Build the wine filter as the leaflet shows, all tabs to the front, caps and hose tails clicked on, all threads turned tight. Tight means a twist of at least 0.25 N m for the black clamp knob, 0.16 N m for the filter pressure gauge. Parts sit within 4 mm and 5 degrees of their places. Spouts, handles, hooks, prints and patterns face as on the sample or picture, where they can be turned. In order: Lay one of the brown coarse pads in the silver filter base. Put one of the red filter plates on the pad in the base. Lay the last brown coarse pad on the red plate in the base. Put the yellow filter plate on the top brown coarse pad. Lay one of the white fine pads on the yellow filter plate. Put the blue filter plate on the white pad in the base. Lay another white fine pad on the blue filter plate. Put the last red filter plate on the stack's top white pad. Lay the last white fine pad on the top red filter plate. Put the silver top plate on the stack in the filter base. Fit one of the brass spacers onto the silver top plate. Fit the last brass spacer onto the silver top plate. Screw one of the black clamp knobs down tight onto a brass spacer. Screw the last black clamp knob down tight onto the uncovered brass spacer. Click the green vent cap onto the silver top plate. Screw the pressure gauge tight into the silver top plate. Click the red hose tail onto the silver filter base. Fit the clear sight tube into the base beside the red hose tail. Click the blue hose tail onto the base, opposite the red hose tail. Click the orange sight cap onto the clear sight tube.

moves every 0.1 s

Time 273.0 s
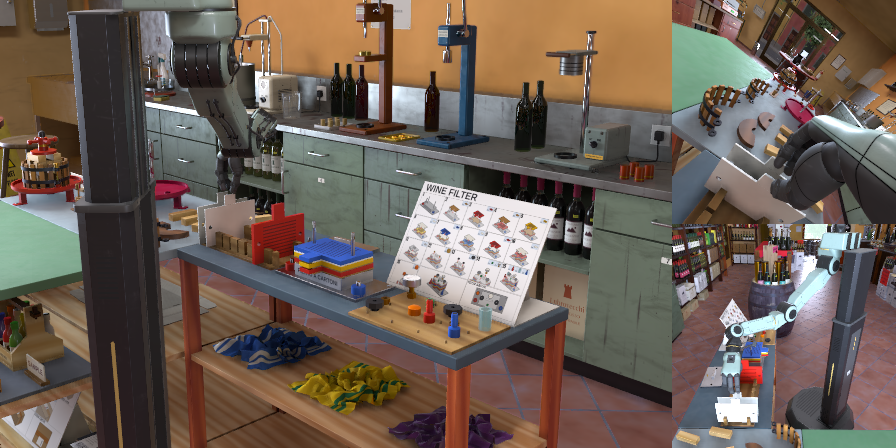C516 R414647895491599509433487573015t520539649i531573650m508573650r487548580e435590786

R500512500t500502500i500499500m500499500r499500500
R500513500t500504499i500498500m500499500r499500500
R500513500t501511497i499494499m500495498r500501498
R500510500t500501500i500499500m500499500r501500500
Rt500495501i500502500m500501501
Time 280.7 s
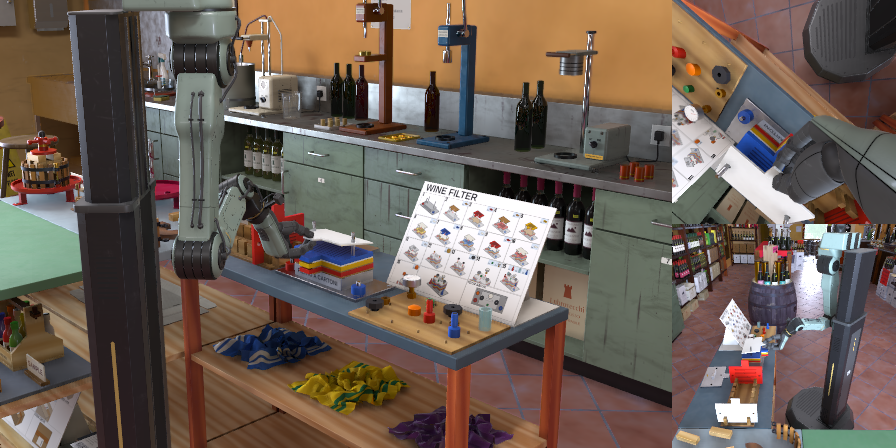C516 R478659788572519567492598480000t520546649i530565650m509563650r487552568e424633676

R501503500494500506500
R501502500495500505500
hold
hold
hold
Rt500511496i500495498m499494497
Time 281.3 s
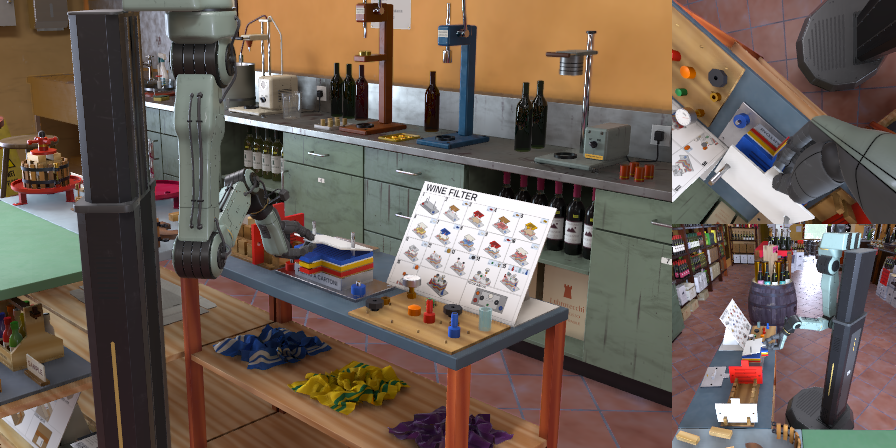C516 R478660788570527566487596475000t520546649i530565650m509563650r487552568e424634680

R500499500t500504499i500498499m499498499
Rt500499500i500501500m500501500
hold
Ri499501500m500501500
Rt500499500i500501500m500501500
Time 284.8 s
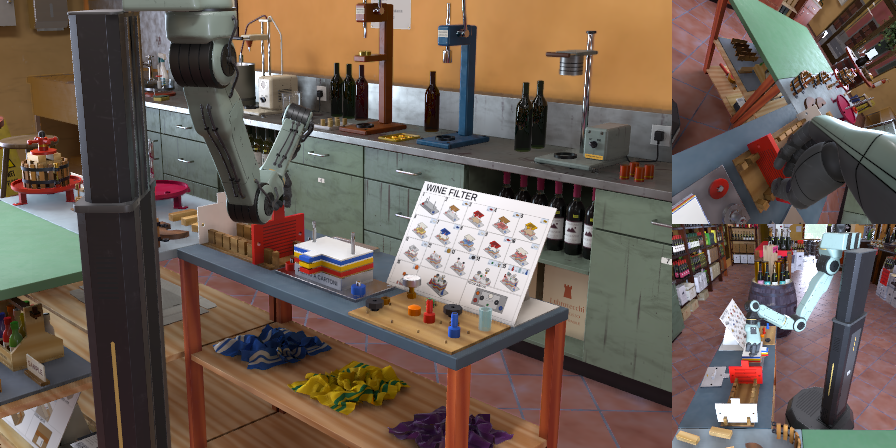C516 R458644836524597509415516551012t519540649i530572650m509571650r487549579e445623748

R496487529501517520500
R497489526501516518500
R497493523502513516500
R497500520502512514500
R498507517502510511500
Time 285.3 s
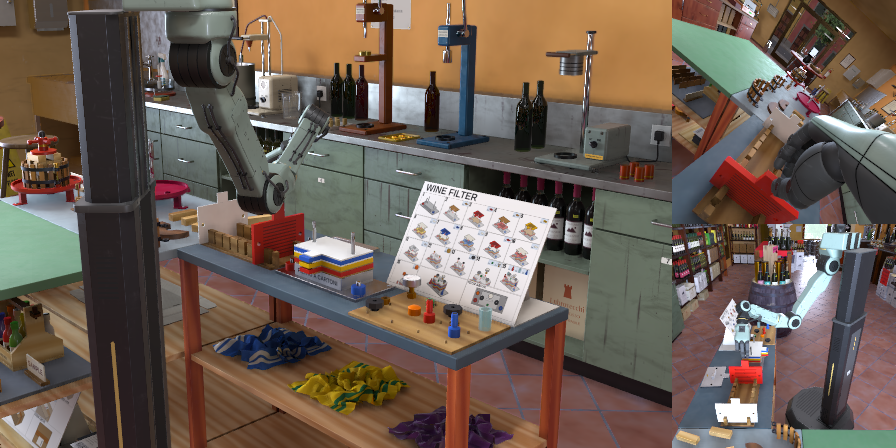C516 R455641849495600507431491572012t519540649i530572650m509571650r487549579e451618754

R499512510502506506500
R499513503
R499509499
R500503499501500500500
hold
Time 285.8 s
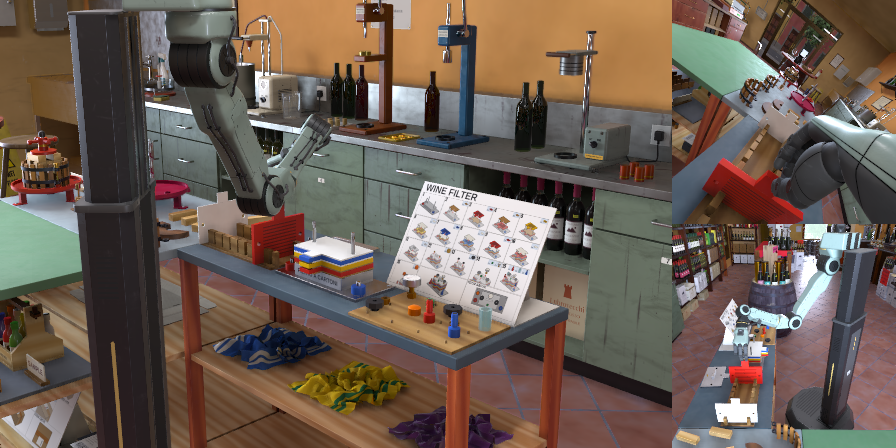C516 R455645851492599509434488574012t519540649i530572650m509571650r487549579e450619752

R500500500
hold
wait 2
R500504500t500498500i500502500m500502500
R499509500m500503500
R499513500
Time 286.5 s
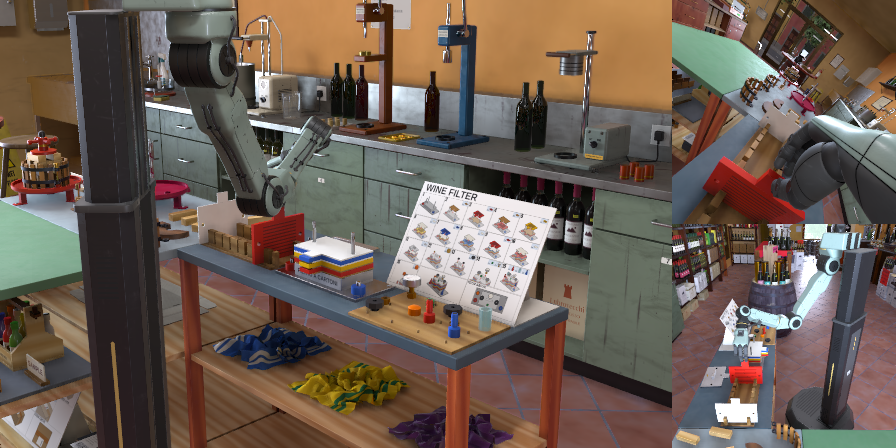C516 R454647851492599509433488574015t519539649i530573650m509573650r487549579e450620752

R500514500
R500512500
R500509500
R500505500
hold
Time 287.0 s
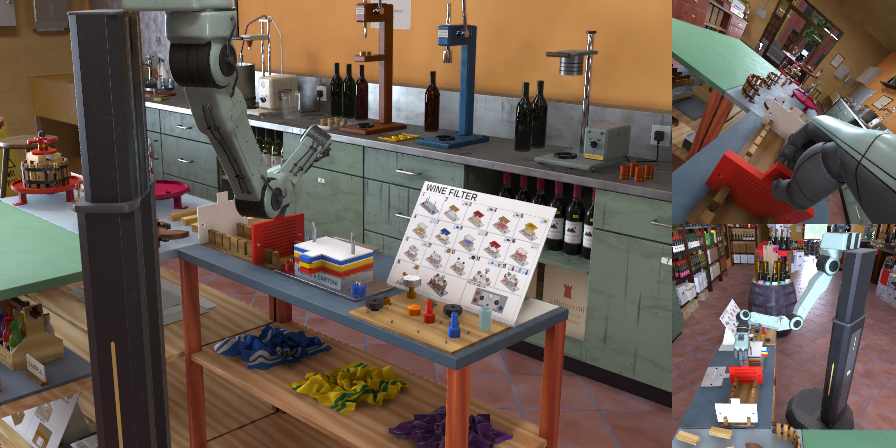C516 R454652851492599509433488574017t519538649i530574650m509574650r487549579e450620751

hold
Rt500502500i500499500m500498500
Rt500505500i500496500m500495500
hold
Rt500505500i500496500m500495500
Rt501500500i500495500m499500500
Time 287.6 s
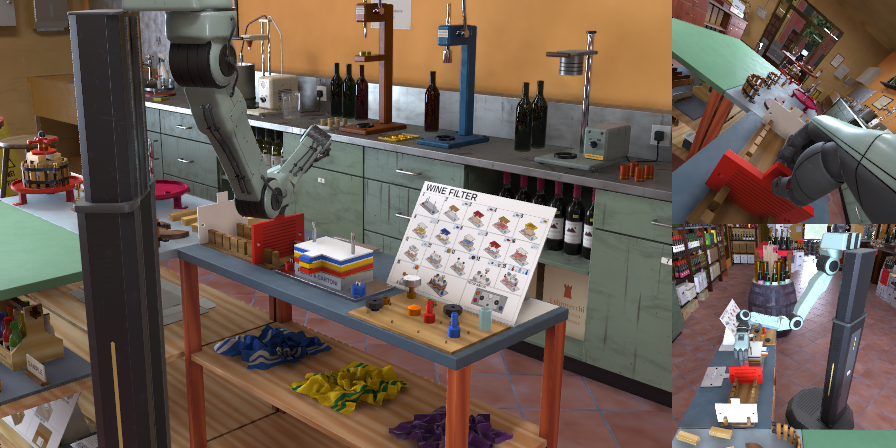C516 R454652851492599509433488574010t519542649i531570650m509570650r487549579e450620751

Rt501510497i499496499m499496498r500500499
Rt502521492i499492496m499491495r500500496
Rt503529489i498489495m499487494
R500499500t503527489i498488495r500500496
R500494500r500500497
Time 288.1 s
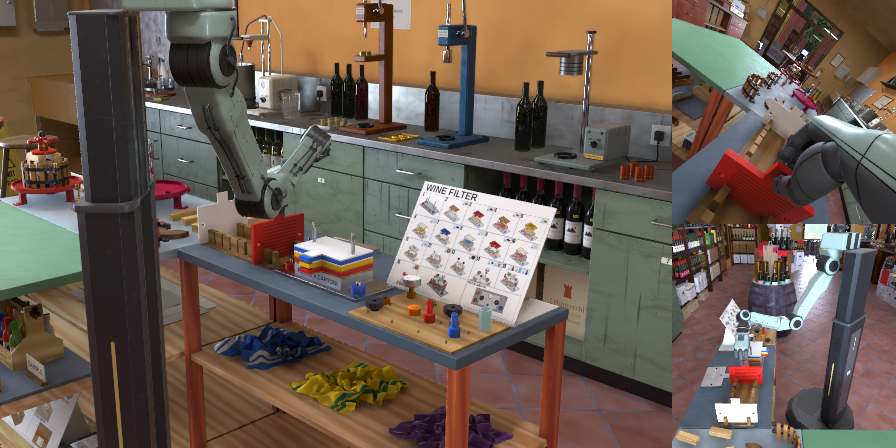C516 R454652851492599509433488574006t519544648i531569649m508569650r487549575e450620750

R500487500r500500497
R500477500r500501497
R500470500500499500500
R499467499500498497500i498487495r500501497
R499468497500496492500
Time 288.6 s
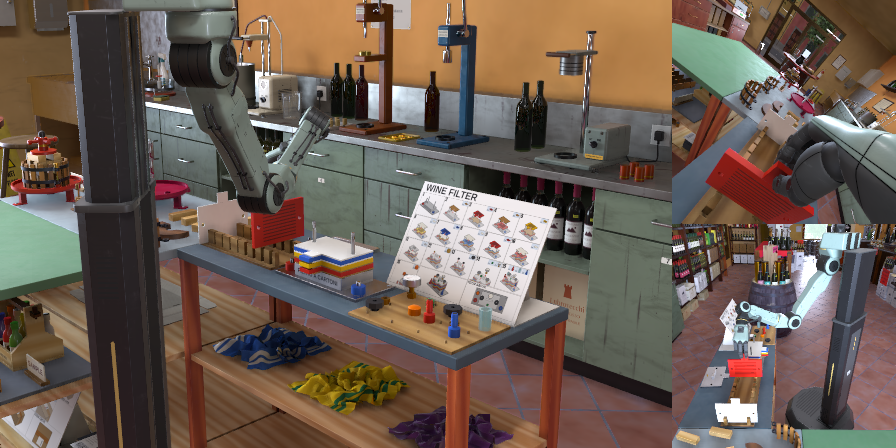C516 R454638851495599509431490572006t519544648i531569649m508569650r487550570e451618754

R498470495500494486500r500501497
R497472493500491482500
R497475492501489478500
R498479493501489476500
R499483492502489475500
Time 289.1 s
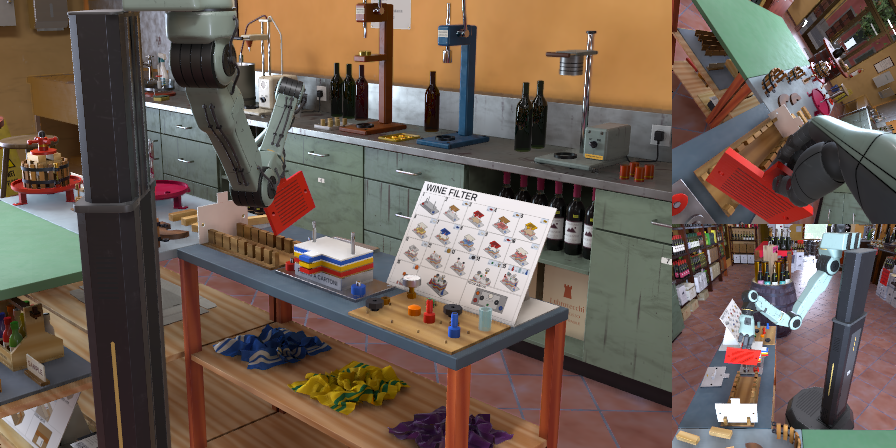C516 R455625847531594513421518559006t519544648i531569649m508569650r487551568e446616759

R501488491502489475500
R502493489502489475500
R504497486502489475500
R505501482500488475500
R507503478499488475500
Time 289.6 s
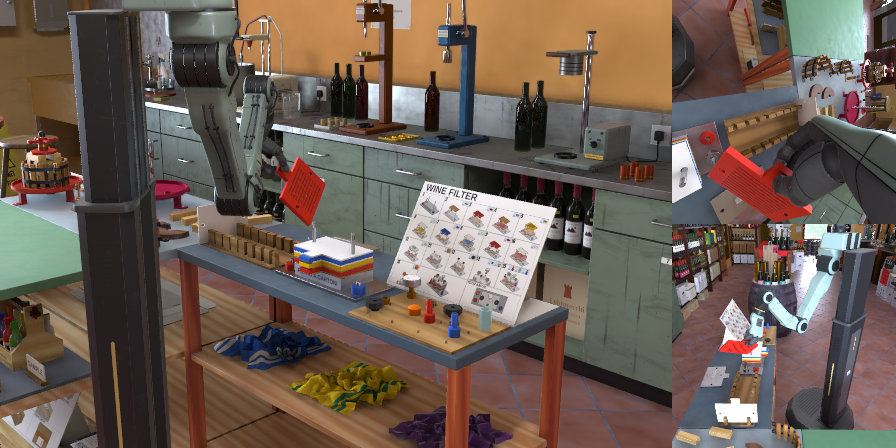C516 R458622840566570526426553542006t519544648i531569649m508569650r487551568e436620755

R508506473498489475500
R510508469497489475500
R512510464496488475500
R513512460495488475500
R513514459495488477500
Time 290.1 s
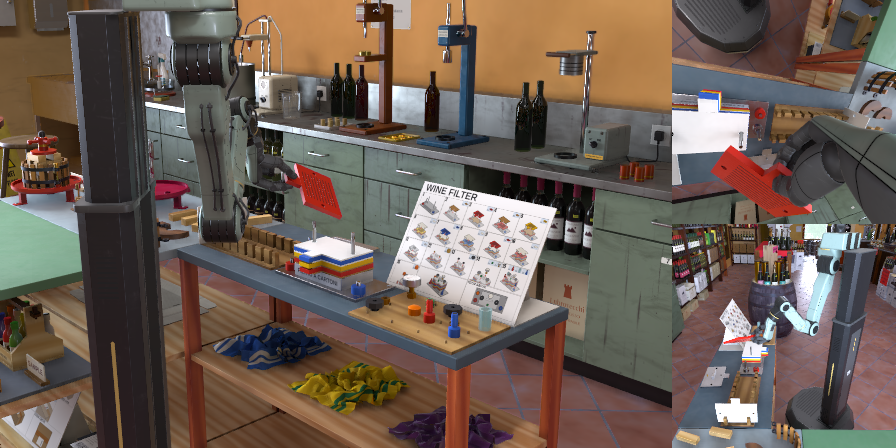C516 R464625824583541539448582525006t519544648i531569649m508569649r487551568e429631734

R513515459495489479500
R512517461496489480500
R512519464497490481500
R512520465497491482500
R511522466498491483500
